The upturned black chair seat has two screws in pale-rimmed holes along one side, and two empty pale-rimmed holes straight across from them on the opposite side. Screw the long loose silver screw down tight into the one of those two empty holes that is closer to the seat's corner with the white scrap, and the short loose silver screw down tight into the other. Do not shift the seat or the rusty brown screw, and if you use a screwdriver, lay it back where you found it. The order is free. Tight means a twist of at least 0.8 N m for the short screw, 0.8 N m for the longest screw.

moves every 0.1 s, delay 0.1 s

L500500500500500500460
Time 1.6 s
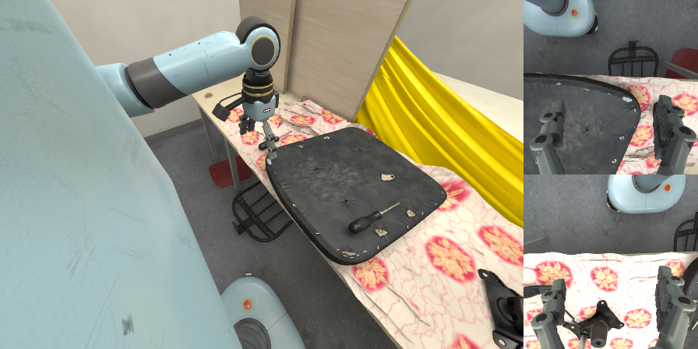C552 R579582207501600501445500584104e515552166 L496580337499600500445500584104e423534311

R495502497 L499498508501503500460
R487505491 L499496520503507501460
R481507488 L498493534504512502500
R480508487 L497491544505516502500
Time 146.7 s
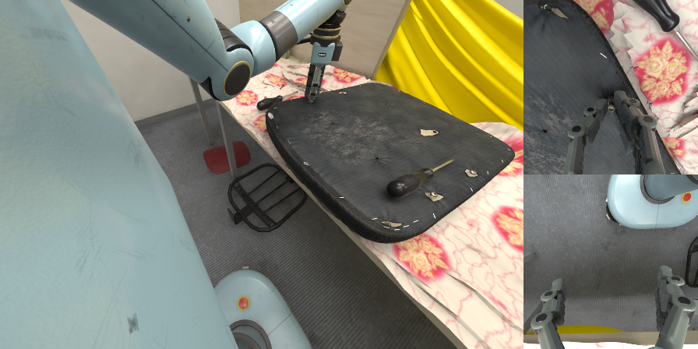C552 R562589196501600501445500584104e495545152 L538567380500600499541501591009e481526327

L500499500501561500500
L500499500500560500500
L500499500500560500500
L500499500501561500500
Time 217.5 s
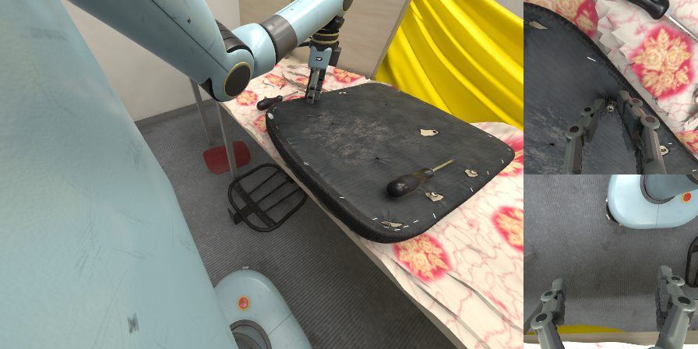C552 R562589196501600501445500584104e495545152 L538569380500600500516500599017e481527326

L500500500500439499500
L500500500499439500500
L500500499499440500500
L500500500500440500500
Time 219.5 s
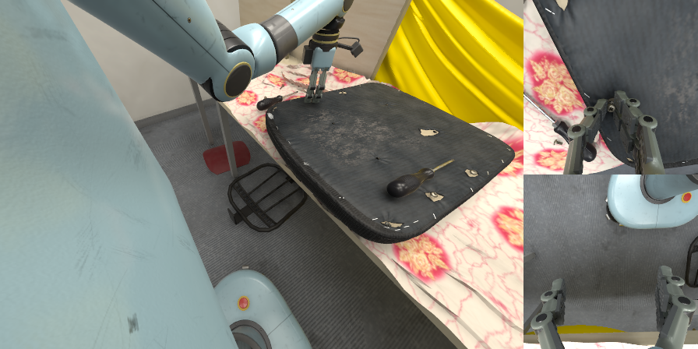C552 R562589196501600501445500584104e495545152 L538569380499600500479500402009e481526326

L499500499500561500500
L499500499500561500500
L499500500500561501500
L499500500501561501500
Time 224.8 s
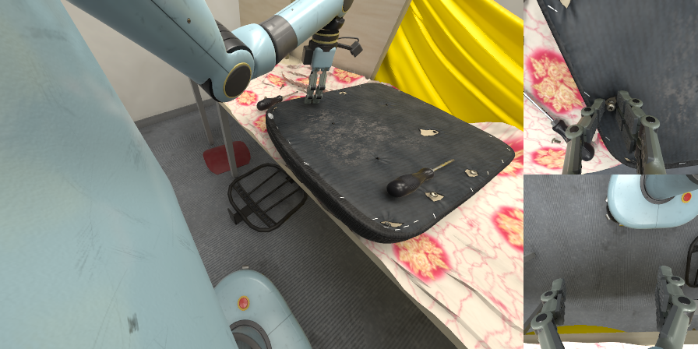C552 R562589196501600501445500584104e495545152 L538570380499600500515500401017e481526326

L499500500501533500500
L500500499501556500500
L500500499500561500500
L500500499500561500500
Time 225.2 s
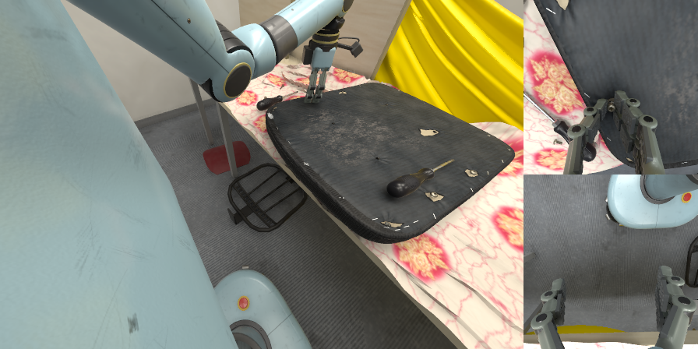C552 R562589196501600501445500584104e495545152 L538570380499600500490500400009e481526326

L500500499500561500500
L499500499501561500500
L499500500501561500500
L499500500500561500500
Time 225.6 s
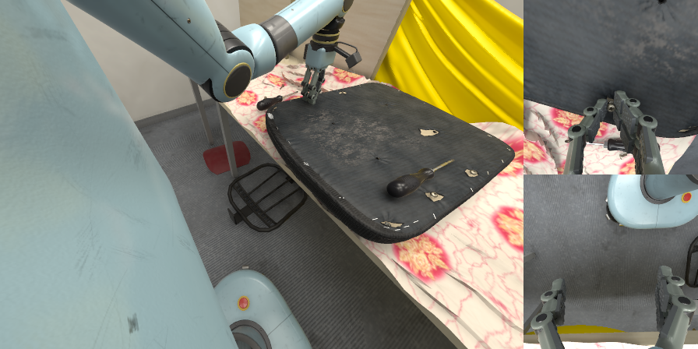C552 R562589196501600501445500584104e495545152 L538570380500600501411500455009e481527326

L499500500500561501500
L499500500501560500500
L499500500501560500500
L499500500501561500500
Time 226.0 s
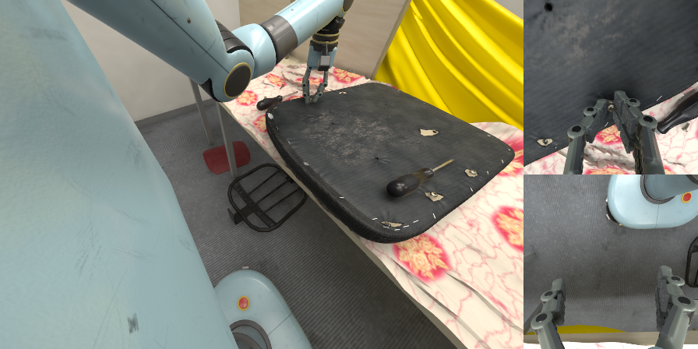C552 R562589196501600501445500584104e495545152 L538570380500600500409500541009e481527326

L499500500501561500500
L499500500501561500500
L499500500501561500500
L500500501501561500500
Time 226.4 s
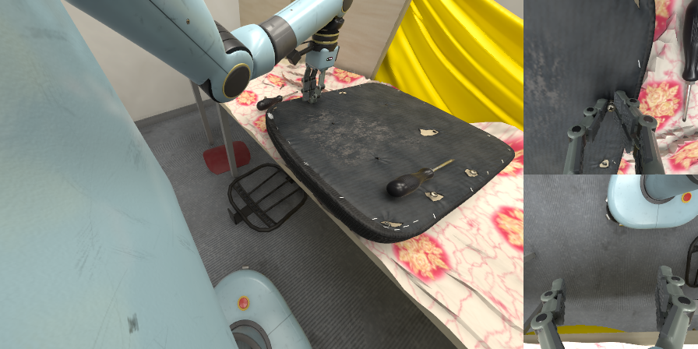C552 R562589196501600501445500584104e495545152 L538570380500600500475500597009e481527326

L500500501500561500500
L500500500500561500500
L500500500501560500500
L500500500501560499500
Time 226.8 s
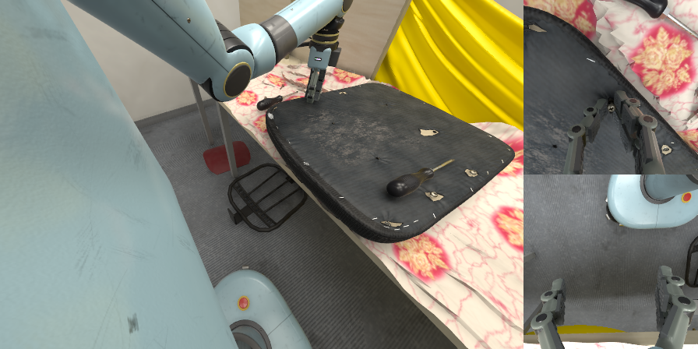C552 R562589196501600501445500584104e495545152 L538570380500600500560500580009e481526326

L500500500500561500500
L500500500500561500500
L500500500500561500500
L500500500500561500500
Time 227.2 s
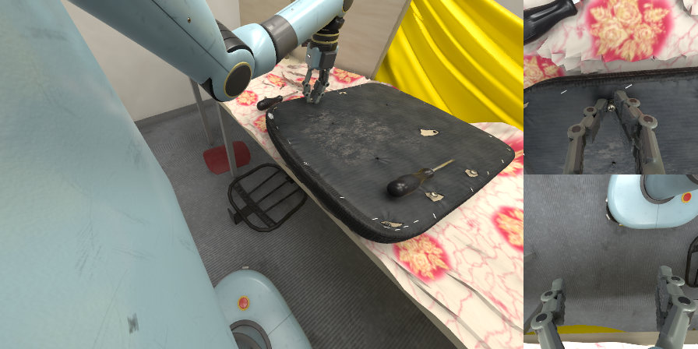C552 R562589196501600501446500584104e495545152 L538570380500600499600500504009e481526326

L500500500500557500500
L500500500500536499500
hold
L500500499500502500500
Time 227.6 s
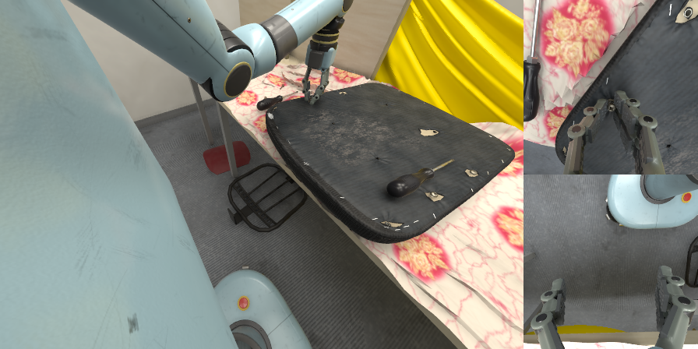C552 R562589196501600501445500584104e495545152 L538570380500600500582500443009e481526326

hold
hold
L500500499500475500508
L500500499500451500500
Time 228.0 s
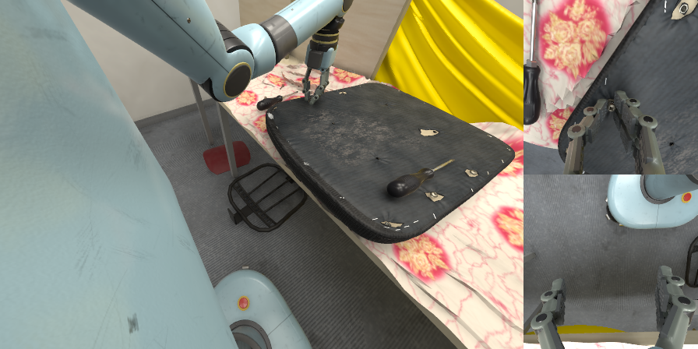C552 R562589196501600501445500584104e495545152 L538570380500600500582500442009e481526326

L500500500500441499500
L500500500500440499500
L500500500499439500500
L500500500499439500500
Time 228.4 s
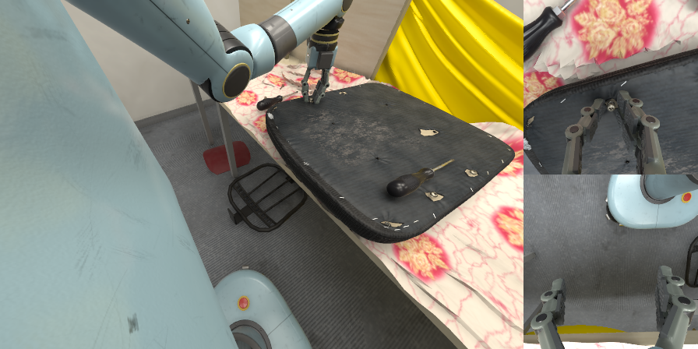C552 R562589196501600501445500584104e495545152 L538569380500600500596500528017e481526326

L500500500500439500500
L500500500500439500500
L500500499499439499500
L500500499499440499500
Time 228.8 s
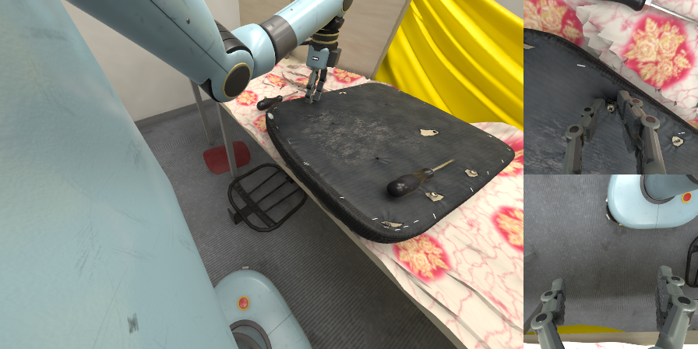C552 R562589196501600501445500584104e495545152 L538569380500600500538500593017e481527326

L500500500500440500500
L500500500500439500500
L500500500499439500500
L500500500499440500500
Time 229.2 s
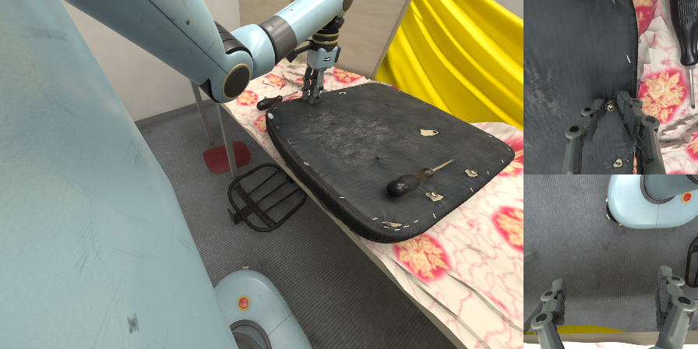C552 R562589196501600501445500584104e495545152 L538569380500600501452500588017e481527326

L500500500500440500500
L500500500500439500500
L500500499500439499500
L500500499500439499500
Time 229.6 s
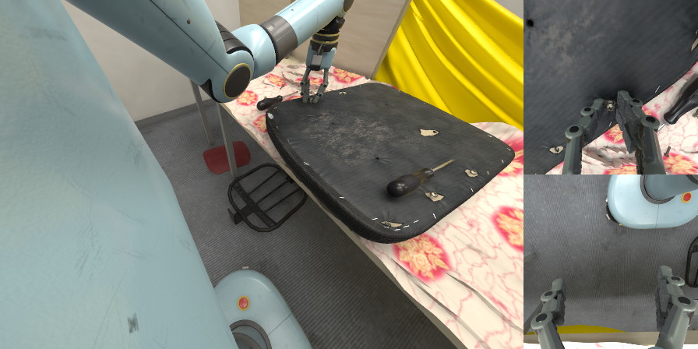C552 R562589196501600501445500584104e495545152 L538569380500600501402499517017e481527326

L500501500499440499500
L500501500499440499500
L500500500500439500500
L500500500500439500500
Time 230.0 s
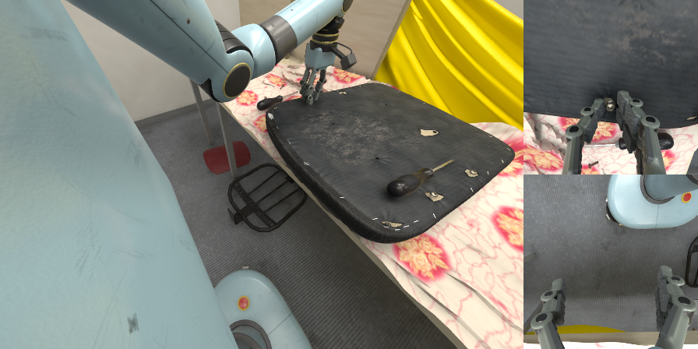C552 R562589196501600501445500584104e495545152 L538570380500600500424500435017e481526326

L501500500500439500500
L500500500500439500500
L500500500500440500500
L500500500500448499491
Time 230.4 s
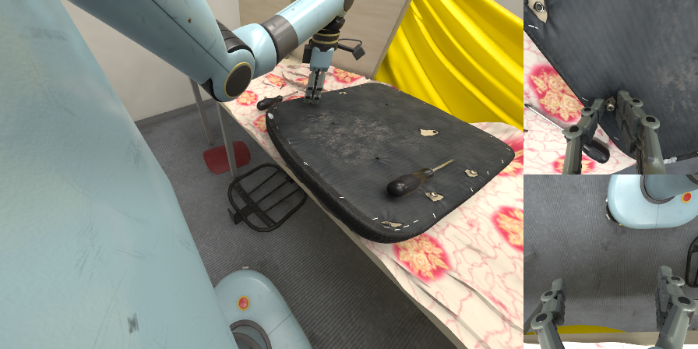C552 R562589196501600501445500584104e495545152 L538570380499600500504500400017e481526326

L500500500500489500500
L500500500500533500500
L500500499500556500500
L500500499501561500500
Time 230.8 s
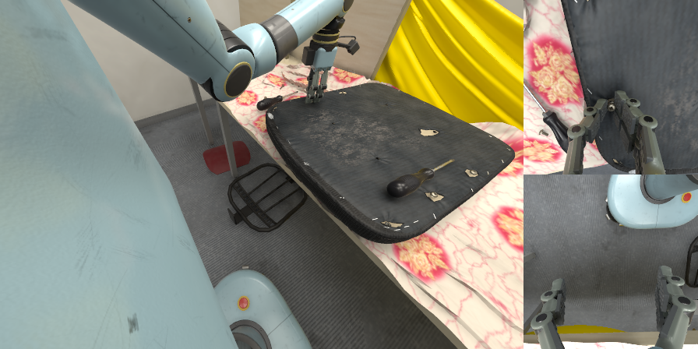C552 R562589196501600501445500584104e495545152 L538570380500600500501500400009e481526326

L500500499501561500500
L499500499500561500500
L499500500500561500500
L499500500501561500500
